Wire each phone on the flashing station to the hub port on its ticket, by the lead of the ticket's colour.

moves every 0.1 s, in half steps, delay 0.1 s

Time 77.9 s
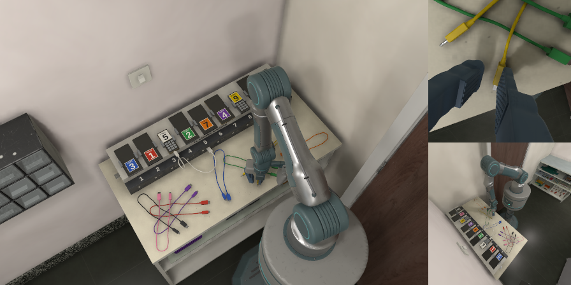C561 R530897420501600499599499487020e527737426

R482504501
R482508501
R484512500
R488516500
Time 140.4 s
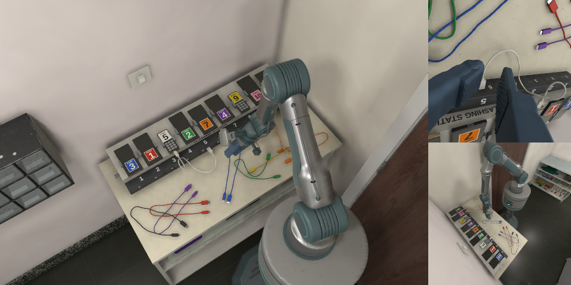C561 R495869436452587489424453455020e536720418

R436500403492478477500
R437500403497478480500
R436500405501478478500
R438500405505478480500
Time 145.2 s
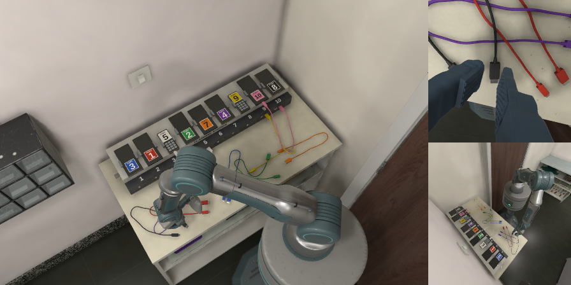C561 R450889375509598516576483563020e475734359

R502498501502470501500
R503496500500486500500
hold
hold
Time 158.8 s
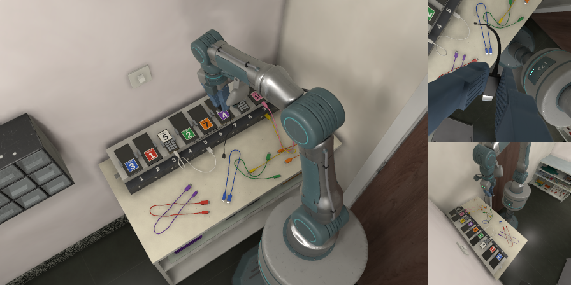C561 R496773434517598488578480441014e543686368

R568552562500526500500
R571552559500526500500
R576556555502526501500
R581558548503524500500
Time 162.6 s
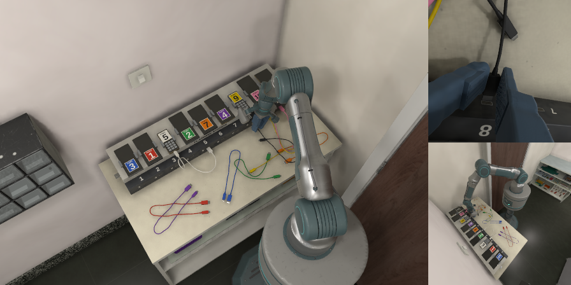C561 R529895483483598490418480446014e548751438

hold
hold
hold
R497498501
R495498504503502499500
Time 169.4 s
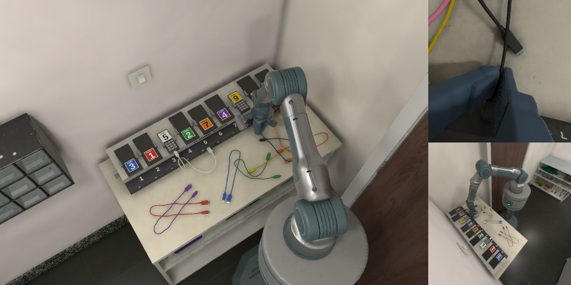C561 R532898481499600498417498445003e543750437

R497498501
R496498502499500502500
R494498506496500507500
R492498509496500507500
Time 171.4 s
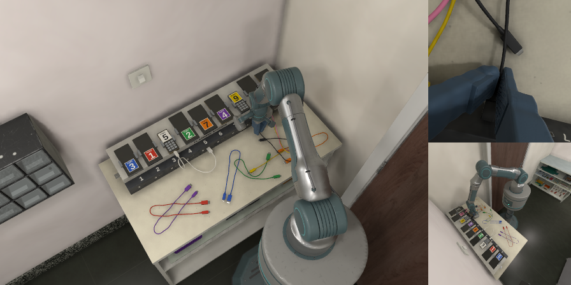C561 R532899481503600498416501446003e541750436

hold
hold
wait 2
R498496496
R499484497502498501500
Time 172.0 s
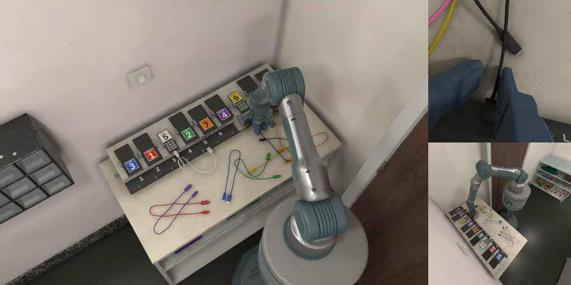C561 R532898481503600498416501446021e541750436

R499468497502496501500
R499444497502490504500
R499424494501486506495
R502406494502482508500
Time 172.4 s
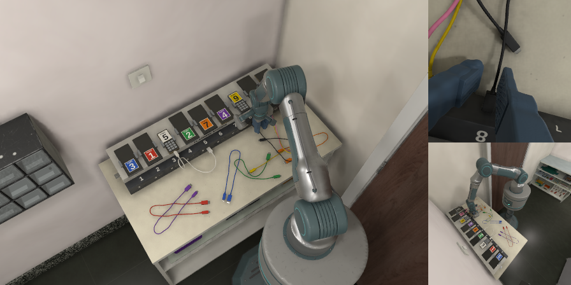C561 R532893481502600499418501443021e542744435

R510400490501476508500
R536412480500468513500
R564434470500462516500
R587460463499458516500
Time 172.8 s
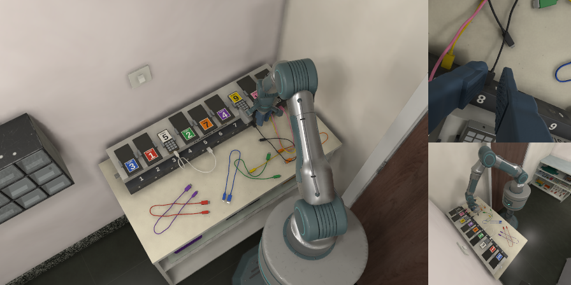C561 R535874479495600500429497430016e548728427

R595478460498458516500
R598486458497458515500
R596486458496458515500
R584486461497462514500
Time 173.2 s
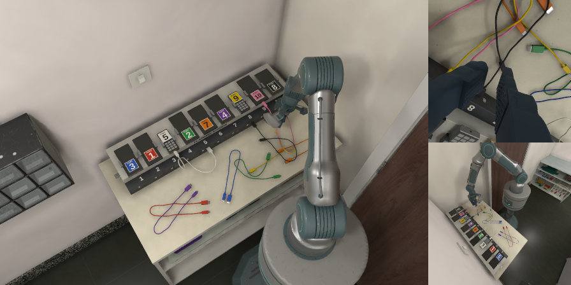C561 R554868472483599496453489413016e564722424

R571488468497466511500
R552492475496476506500
R534494483497484503500
R515496490
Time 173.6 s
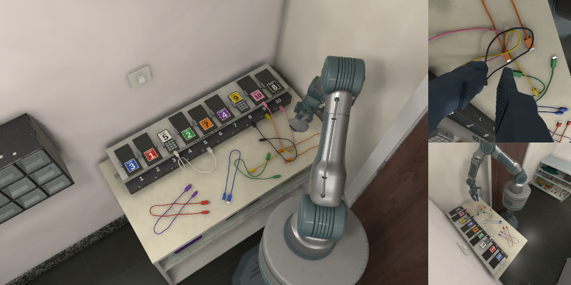C561 R569866466476597490476484404016e576721423

hold
hold
hold
hold
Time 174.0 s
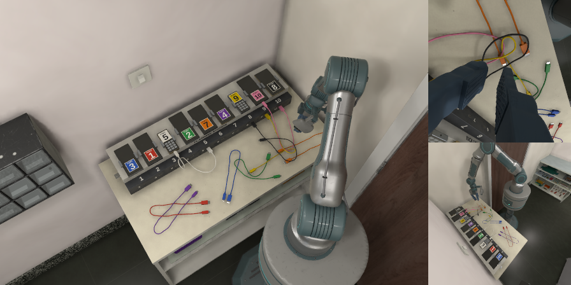C561 R571866465476596488479483404016e578721423

R487500500501498508503
R472502504502498516500
R452506508504496530500
R434506513506496540500
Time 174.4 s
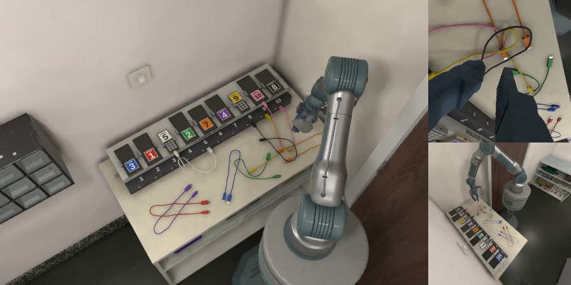C561 R567867465469594488481482404019e578723424

R421508518507496550500
R413512519510494556500
R421528517510494558500
R436544513509494555500
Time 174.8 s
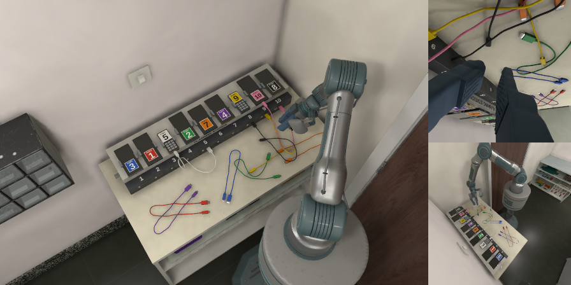C561 R551870469439579490492482402019e581732429

R462556508506496545500
R481556502507496532500
R495544498505498522500
R498528497503500512500
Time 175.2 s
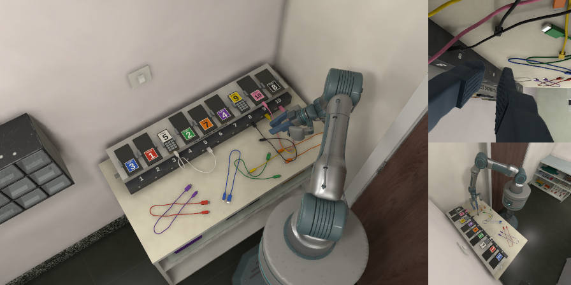C561 R544881471420559490500484401019e586753437

R498512497502500506500
hold
hold
R500498497
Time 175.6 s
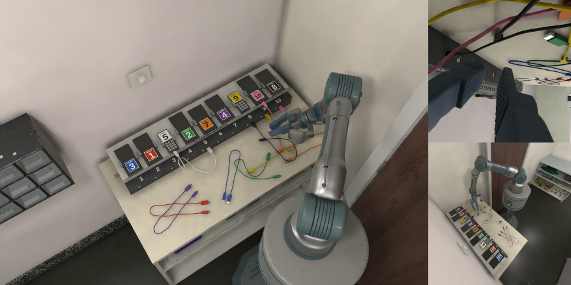C561 R544884471417555491501485401019e588760439

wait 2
R503508498
R508520497
R512532496500498500500
R512536496
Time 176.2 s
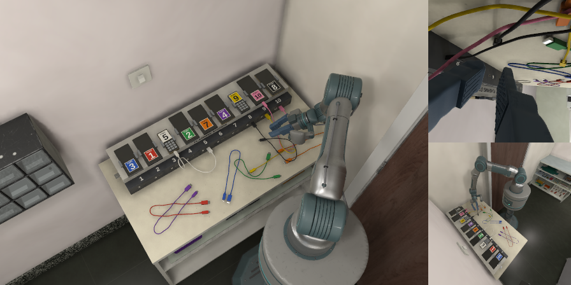C561 R545886471417556491501485401019e589762439

R508536497500498500500
R502534496
R499530496
R495526496
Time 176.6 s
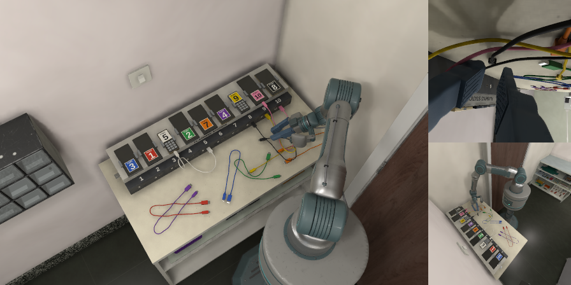C561 R546894471417555489503485401019e590770440

R488518497
R479508498
R474502499
R473500497
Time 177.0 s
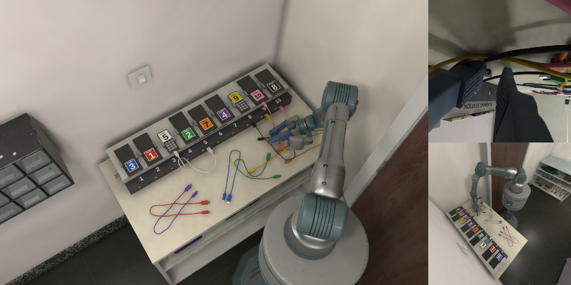C561 R544898470417555489503485401019e589774441

R475500496
R475500496
R479500498
R479500498
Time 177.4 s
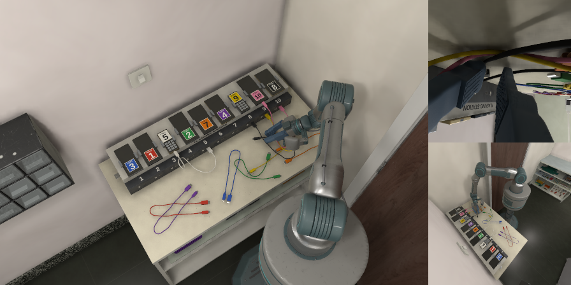C561 R539898470418556490503485401018e585773442

R481500496
R481500496
hold
R493500497
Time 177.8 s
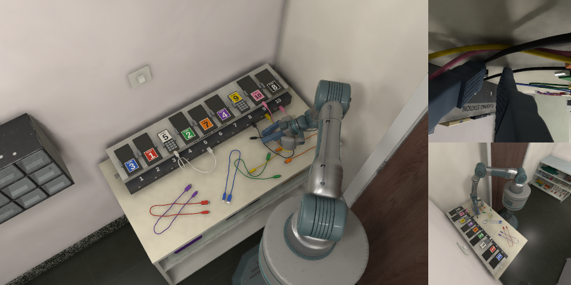C561 R536898470418556490503485401018e583773442

hold
hold
R496488498
R497472502501498504500
R497456517501496509500
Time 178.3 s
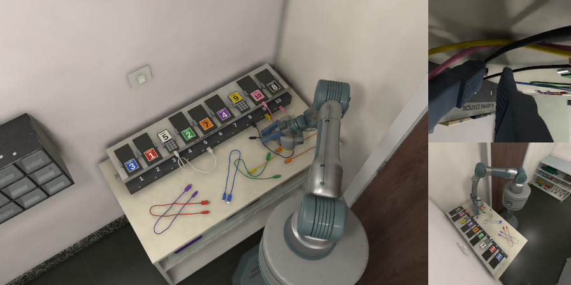C561 R535897470417555490503485401019e583773442

R500450532504496512497
R499458536503498510500
R498472527502498509500
R498484513
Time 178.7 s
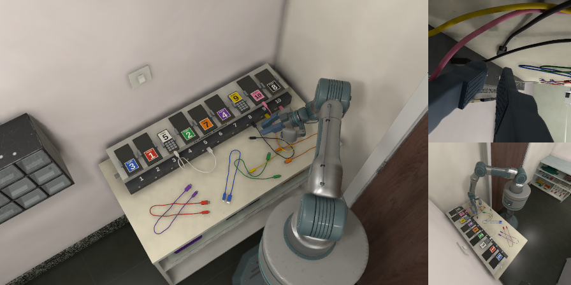C561 R535889477414550489506487401016e583771442

hold
hold
hold
hold
hold
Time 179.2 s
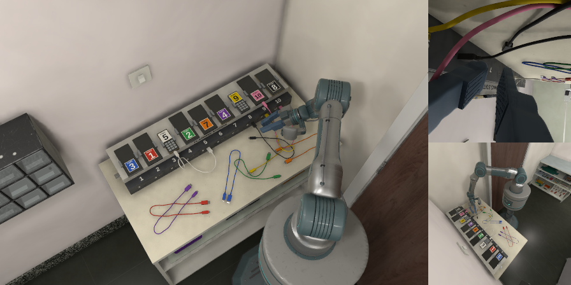C561 R535888478413548488506488401016e583771442

hold
hold
R499498496
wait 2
R499498499
hold
R497498497
R490502493
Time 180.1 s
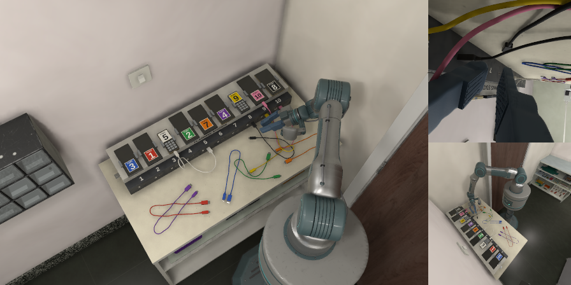C561 R535888478413548488506488401016e583772442

R478508488500502500500
R462518484500504500500
R452524480500506500500
R457528481
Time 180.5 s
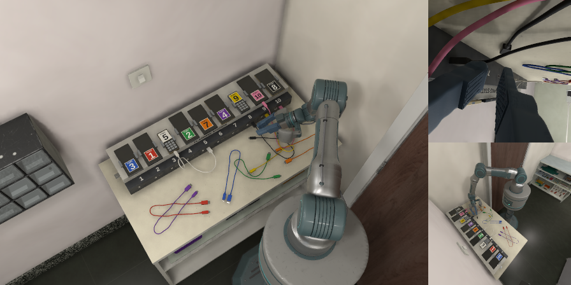C561 R529891476413548490505487401016e580772442

R470530485
R480530489500500500500
R483532492
R486530494
